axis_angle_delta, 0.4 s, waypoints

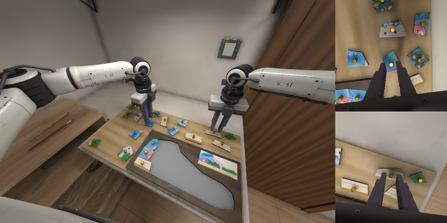R 536 -119 57, 0 0 -100, -1 -100 0, 24. L 523 216 58, 0 0 -100, 99 -17 0, 24. Base. Camera 151 20 467, 72 18 -67, 24 -97 0

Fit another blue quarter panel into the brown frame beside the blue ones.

right position: 0.0 0.0 0.0
left position: 0.0 0.0 -2.0; rotation: 0.35 -0.77 -0.52 0.4
base: 0.0 0.0 0.0
